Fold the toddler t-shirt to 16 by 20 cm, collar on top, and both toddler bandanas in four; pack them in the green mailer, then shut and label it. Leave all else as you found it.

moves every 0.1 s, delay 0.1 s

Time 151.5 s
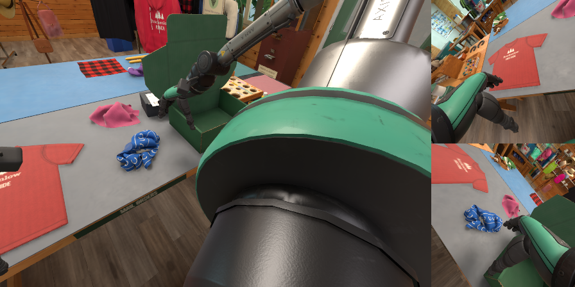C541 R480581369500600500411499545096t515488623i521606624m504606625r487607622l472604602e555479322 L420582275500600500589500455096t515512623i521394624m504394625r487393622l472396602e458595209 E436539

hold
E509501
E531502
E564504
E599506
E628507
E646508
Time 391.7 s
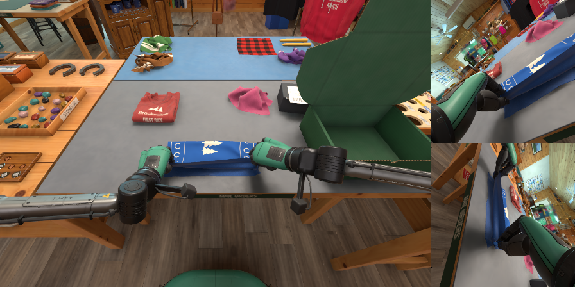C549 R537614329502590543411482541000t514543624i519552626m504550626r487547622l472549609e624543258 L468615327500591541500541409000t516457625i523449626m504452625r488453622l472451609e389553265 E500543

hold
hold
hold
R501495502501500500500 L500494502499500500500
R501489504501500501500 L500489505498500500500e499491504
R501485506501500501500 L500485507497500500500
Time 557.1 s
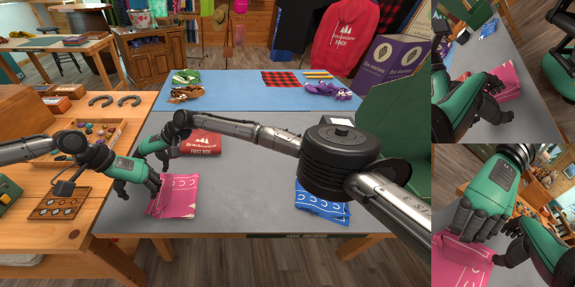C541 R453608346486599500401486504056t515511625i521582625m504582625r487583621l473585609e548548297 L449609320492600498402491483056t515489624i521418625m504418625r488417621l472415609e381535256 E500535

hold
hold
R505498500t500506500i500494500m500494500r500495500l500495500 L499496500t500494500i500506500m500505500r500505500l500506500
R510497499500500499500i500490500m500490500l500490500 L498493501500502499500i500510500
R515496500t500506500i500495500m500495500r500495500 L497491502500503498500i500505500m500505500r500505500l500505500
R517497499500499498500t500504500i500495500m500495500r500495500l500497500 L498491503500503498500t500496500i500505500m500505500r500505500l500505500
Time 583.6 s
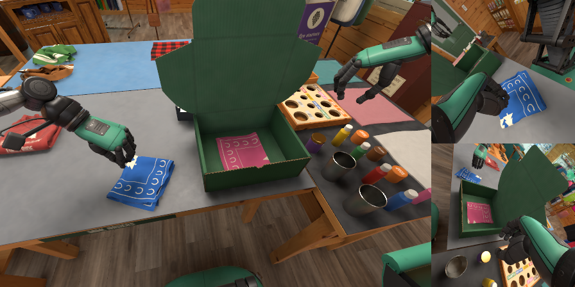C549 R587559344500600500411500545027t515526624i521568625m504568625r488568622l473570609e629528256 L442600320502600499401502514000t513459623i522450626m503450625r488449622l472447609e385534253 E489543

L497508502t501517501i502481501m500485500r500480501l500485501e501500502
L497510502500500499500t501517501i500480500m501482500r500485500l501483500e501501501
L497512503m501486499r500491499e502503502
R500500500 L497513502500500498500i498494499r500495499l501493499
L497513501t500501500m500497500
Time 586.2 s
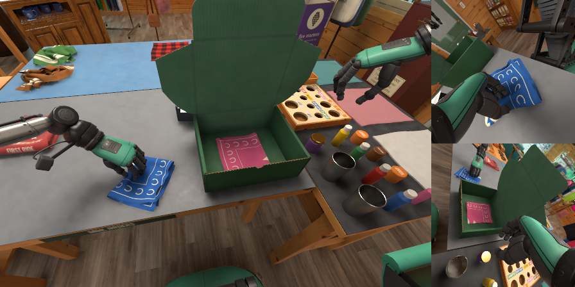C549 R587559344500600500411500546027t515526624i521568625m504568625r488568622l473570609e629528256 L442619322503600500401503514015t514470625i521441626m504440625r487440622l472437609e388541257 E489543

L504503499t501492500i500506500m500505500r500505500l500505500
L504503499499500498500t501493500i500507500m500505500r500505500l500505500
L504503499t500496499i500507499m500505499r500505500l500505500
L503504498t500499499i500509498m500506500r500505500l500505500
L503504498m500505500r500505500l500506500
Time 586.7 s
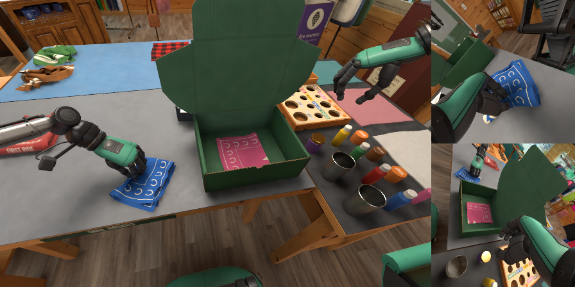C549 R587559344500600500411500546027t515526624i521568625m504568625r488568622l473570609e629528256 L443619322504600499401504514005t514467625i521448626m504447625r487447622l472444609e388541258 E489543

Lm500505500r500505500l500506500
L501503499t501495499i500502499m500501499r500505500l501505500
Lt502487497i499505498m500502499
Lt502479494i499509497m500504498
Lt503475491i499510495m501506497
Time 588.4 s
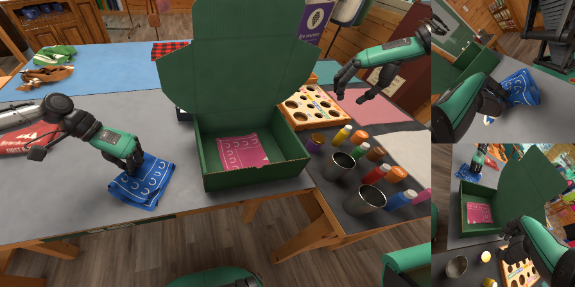C549 R587559344500600500411500546027t515526624i521568625m504568625r488568622l473570609e629528256 L446606321505600499401505514001t516466625i524451625m505450625r487452622l473451609e387537256 E489543

L503482499
L503485499
L502491500
hold
hold
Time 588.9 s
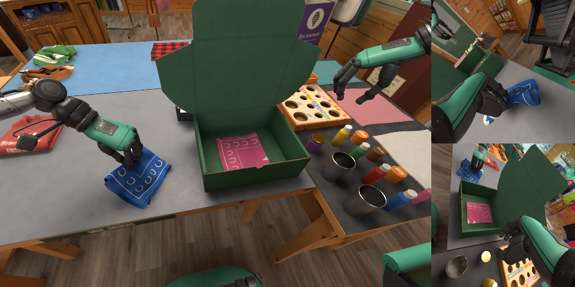C549 R587559344500600500411500546027t515526624i521568625m504568625r488568622l473570609e629528256 L447601321505600499401505514001t516466625i524451625m505450625r487452622l473451609e386535256 E489543

hold
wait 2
L503494500500499500500
L507488500500498500500
L509481500500497500500
L511479500500497501500
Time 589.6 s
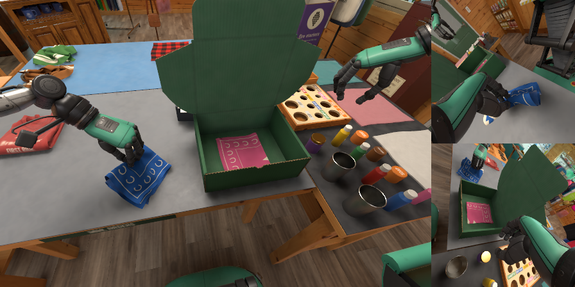C549 R587559344500600500411500546027t515526624i521568625m504568625r488568622l473570609e629528256 L450596321505600499401505511001t516466625i524451625m505450625r487452622l473451609e386533256 E489543

L511475501501496501500
L512474501500496501500e500487501
L511471502500495500500e500486501
L512470502500495500500e502486503
L511468504500494501500
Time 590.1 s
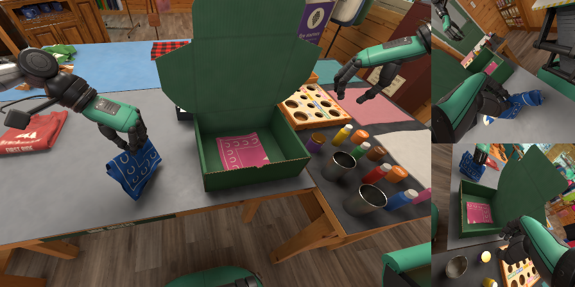C549 R587559344500600500411500546027t515526624i521568625m504568625r488568622l473570609e629528256 L455581322503600500400503503001t516466625i524451625m505450625r487452622l473451609e386527256 E489543

L511468505500494501500
L509469506500494501500
L509469507500494501500
L508470509500494501500
L507472509500494501500
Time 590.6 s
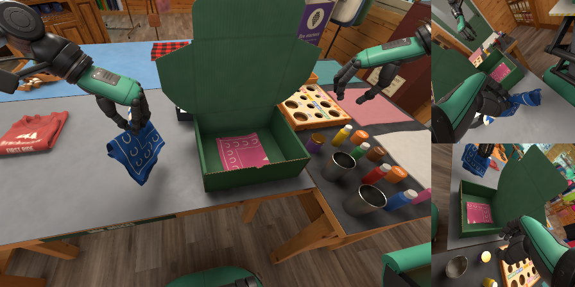C549 R587559344500600500411500546027t515526624i521568625m504568625r488568622l473570609e629528256 L459568325501600500400501494001t515466625i524451625m505450625r487452622l473451609e388522258 E489543

L505473509500495501500e506487506
L504475508500495501500e506485505
L503479507500496501500
L503483506500497500500
L501490504500498500500
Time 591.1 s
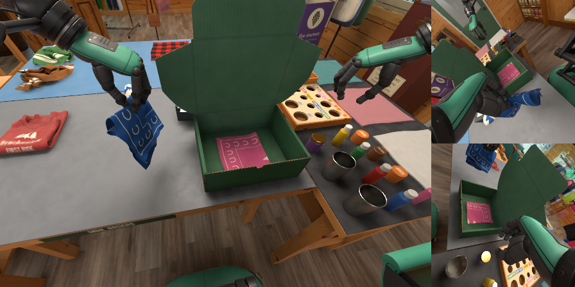C549 R587559344500600500411500546027t515526624i521568625m504568625r488568622l473570609e629528256 L462556329500600500401500486001t515466625i524451625m505450625r487452622l473451609e391516260 E489543

hold
hold
hold
hold
hold
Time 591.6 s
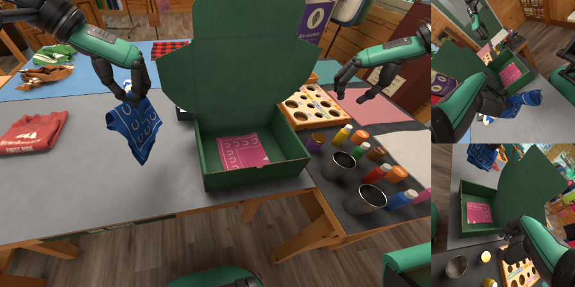C549 R587559344500600500411500546027t515526624i521568625m504568625r488568622l473570609e629528256 L462555330500600500401500485001t515466625i524451625m505450625r487452622l473451609e391515261 E489543

B500495500
B500485499
B499471499
B498461498
B498454498
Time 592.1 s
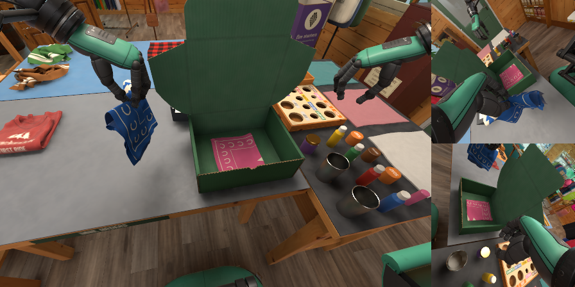C549 R587559344500600500411500546027t515526624i521568625m504568625r488568622l473570609e627528256 L462555330500600500401500485001t515466625i524451625m505450625r487452622l473451609e389515260 E489543

B499453497
B499457498
B499467498
B499480499
hold
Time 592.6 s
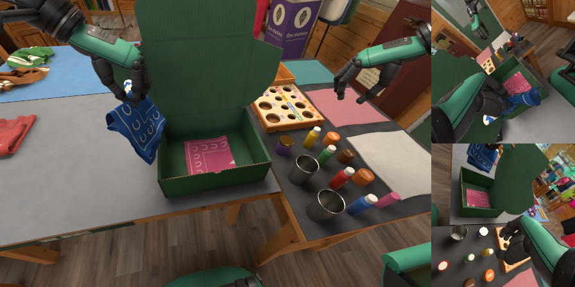C549 R587560343499600500411499546027t515526624i521568625m504568625r488568622l473570609e627528256 L461555330499600500401499485001t515466625i524451625m505450625r487452622l473451609e390515260 E489543

hold
hold
hold
hold
hold
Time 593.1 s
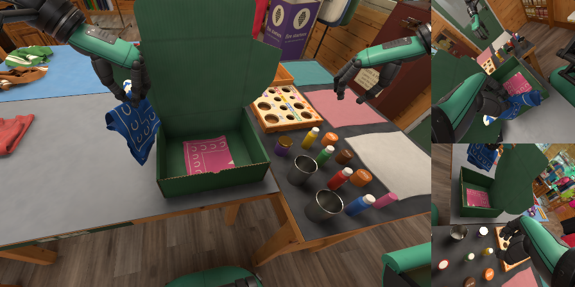C549 R587559344500600500411500546027t515526624i521568625m504568625r488568622l473570609e628528256 L461555330500600500401500485001t515466625i524451625m505450625r487452622l473451609e391515260 E489543

hold
hold
hold
hold
E501499
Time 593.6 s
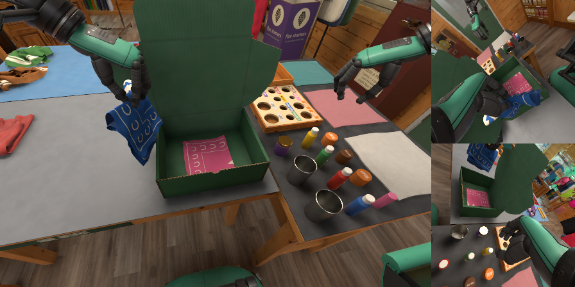C549 R587559344500600500411500546027t515526624i521568625m504568625r488568622l473570609e629528256 L462555330500600500401500485001t515466625i524451625m505450625r487452622l473451609e391515261 E489543

E510497
E522493
E527492
hold
hold
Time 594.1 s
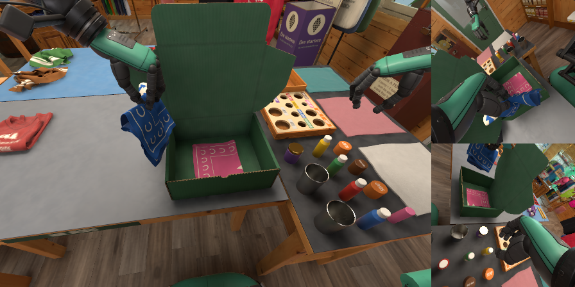C547 R598560335500600500416500554027t515526624i521568625m504568625r488568622l473570609e631529244 L471556333500600500400500494001t515466625i524451625m505450625r487452622l473451609e394516270 E494541

hold
hold
hold
hold
hold
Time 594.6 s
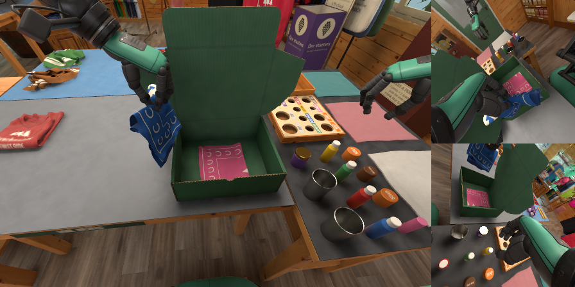C547 R598560334500600500416500555027t515526624i521568625m504568625r488568622l473570609e631529243 L472556333500600500400500495001t515466625i524451625m505450625r487452622l473451609e395516271 E494541

hold
hold
hold
hold
hold
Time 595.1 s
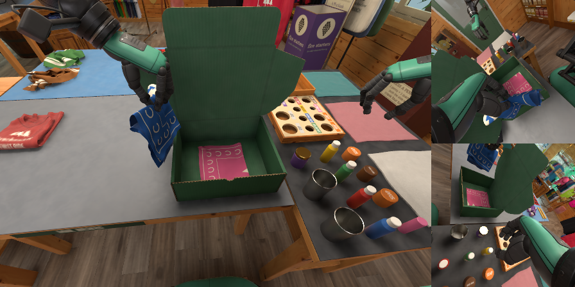C547 R598560334500600500416500555027t515526624i521568625m504568625r488568622l473570609e631529243 L472556333500600500400500495001t515466625i524451625m505450625r487452622l473451609e395516271 E494541

hold
hold
hold
hold
hold
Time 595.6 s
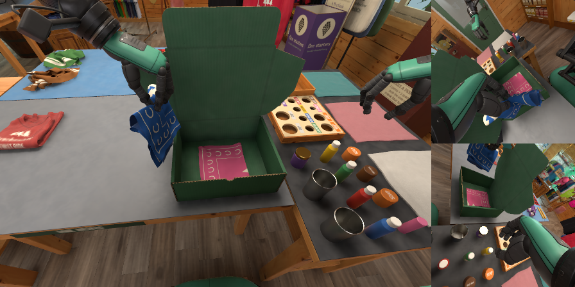C547 R598560334500600500416500555027t515526624i521568625m504568625r488568622l473570609e631529243 L472556333500600500400500495001t515466625i524451625m505450625r487452622l473451609e395516271 E494541

hold
hold
hold
L505498501
L511496502
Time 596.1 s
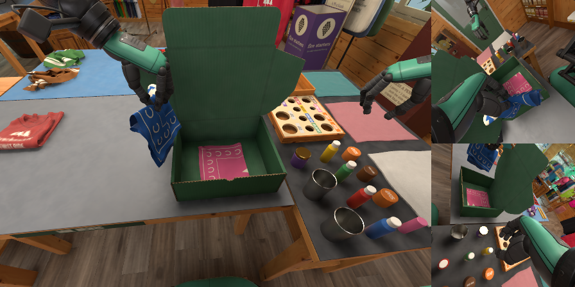C547 R598560334500600500416500555027t515526624i521568625m504568625r488568622l473570609e631529243 L473555333500600500400500495001t515466625i524451625m505450625r487452622l473451609e395516271 E494541

L516495502500499500500
L517494502
L519494503
L520495504500499500500
L522495503
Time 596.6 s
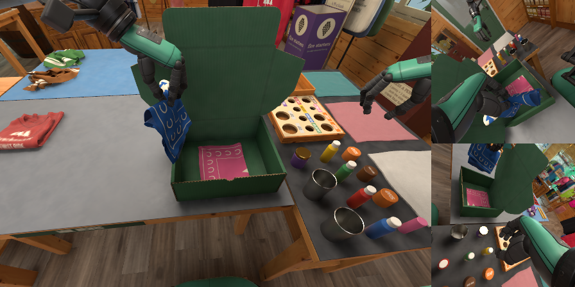C547 R598560334500600500416500555027t515526624i521568625m504568625r488568622l473570609e631529243 L481553335500600500400500494001t515466625i524451625m505450625r487452622l473451609e400514276 E494541

L523495503501499500500e513492510
L524495504501499500500e515492509
L525496504500498500500e516493510
L527498504e518495511
L528497505
